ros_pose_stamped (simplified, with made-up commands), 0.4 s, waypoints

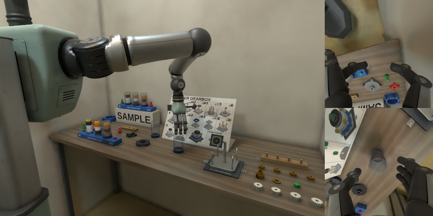R 465 -454 955, -3 -1 -100, -97 -24 3, 85, tips 0 -52 145, 23 50 147, 0 51 147, -23 50 146. L 580 402 988, -1 0 -100, 67 74 0, 48, tips 0 34 129, 23 -101 131, 0 -32 131, -23 -100 131. Base. Camera -493 -546 1291, 96 18 -22, 18 -98 -3
right_pose: {position: {x: 0.4646, y: -0.4544, z: 0.9546}, orientation: {x: 0.786, y: -0.618, z: -0.008, w: 0.016}}
right_gripper: {position: 0.0854}
right_thumb: {thumb_x: 0.0000, thumb_y: -0.0523, thumb_z: 0.1451}
right_index: {index_x: 0.0230, index_y: 0.0505, index_z: 0.1465}
right_middle: {middle_x: 0.0000, middle_y: 0.0508, middle_z: 0.1467}
right_ring: {ring_x: -0.0230, ring_y: 0.0504, ring_z: 0.1464}
left_pose: {position: {x: 0.5797, y: 0.4022, z: 0.9876}, orientation: {x: -0.362, y: -0.932, z: -0.001, w: 0.003}}
left_gripper: {position: 0.0480}
left_thumb: {thumb_x: 0.0000, thumb_y: 0.0338, thumb_z: 0.1290}
left_index: {index_x: 0.0230, index_y: -0.1007, index_z: 0.1309}
left_middle: {middle_x: 0.0000, middle_y: -0.0319, middle_z: 0.1307}
left_ring: {ring_x: -0.0230, ring_y: -0.1003, ring_z: 0.1312}
base: {forward: 0.0000, left: 0.0000, turn_left: 0.000}

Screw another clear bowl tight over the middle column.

right_pose: {position: {x: 0.4657, y: -0.4486, z: 0.9405}, orientation: {x: 0.785, y: -0.619, z: -0.008, w: 0.015}}
right_gripper: {position: 0.0697}
right_thumb: {thumb_x: 0.0000, thumb_y: -0.0426, thumb_z: 0.1451}
right_index: {index_x: 0.0230, index_y: 0.0418, index_z: 0.1465}
right_middle: {middle_x: 0.0000, middle_y: 0.0421, middle_z: 0.1467}
right_ring: {ring_x: -0.0230, ring_y: 0.0417, ring_z: 0.1464}
left_pose: {position: {x: 0.5795, y: 0.4022, z: 0.9877}, orientation: {x: -0.367, y: -0.930, z: 0.000, w: 0.004}}
left_gripper: {position: 0.0477}
left_thumb: {thumb_x: 0.0000, thumb_y: 0.0352, thumb_z: 0.1287}
left_index: {index_x: 0.0230, index_y: -0.1029, index_z: 0.1287}
left_middle: {middle_x: 0.0000, middle_y: -0.0322, middle_z: 0.1308}
left_ring: {ring_x: -0.0230, ring_y: -0.1029, ring_z: 0.1288}
base: {forward: -0.0001, left: 0.0001, turn_left: 0.001}
